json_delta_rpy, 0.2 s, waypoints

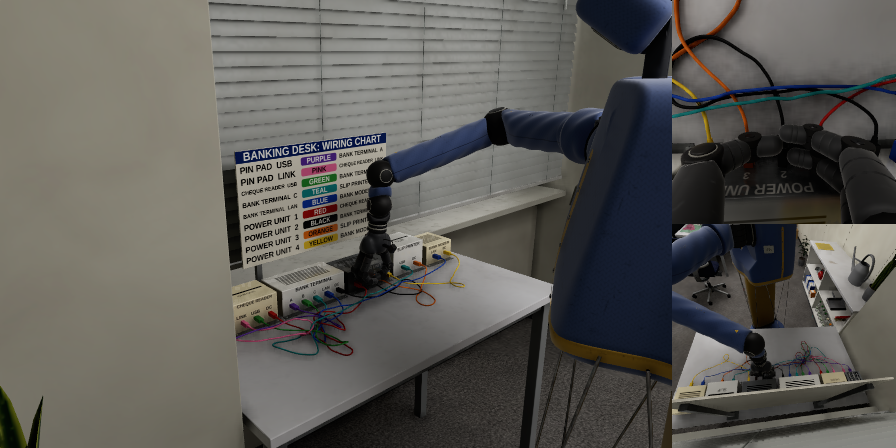R 745 -392 34, 8 3 -100, 45 89 6, 0, tips 0 -13 157, 15 4 158, -15 15 160. Camera 118 1081 721, 44 -85 -29, -89 -45 -2

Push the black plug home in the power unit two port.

{"arm": {"position": {"x": -1.0, "y": -0.5, "z": 5.1}, "rotation": {"roll": 0.0, "pitch": 0.0, "yaw": 0.5}, "grip": 0.15, "thumb": {"thumb_x": 0.0, "thumb_y": -13.1, "thumb_z": 1.7}, "index": {"index_x": 0.0, "index_y": 16.4, "index_z": 2.0}, "middle": {"middle_x": 0.0, "middle_y": 5.0, "middle_z": 0.0}}}
